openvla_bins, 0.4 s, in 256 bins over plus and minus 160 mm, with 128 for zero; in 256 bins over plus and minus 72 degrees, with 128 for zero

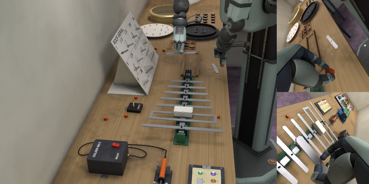R 187 -167 1523, 3 85 52, -16 52 -84, 5, tips 14 26 91, 15 50 92, 6 37 56, -8 35 50. L 379 -132 1591, 6 86 51, 8 50 -86, 4, tips 13 -28 105, 13 -50 105, 6 -38 53, -8 -36 47. Base. Camera 1638, -5 -86 -51

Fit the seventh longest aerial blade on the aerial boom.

139 181 114 129 131 128 0 129 129 127 129 127 127 128 128 127 128 128 127 128 128 128 128 128 128 0 128 128 128 128 128 128 128 128 128 128 128 128 128 128 128
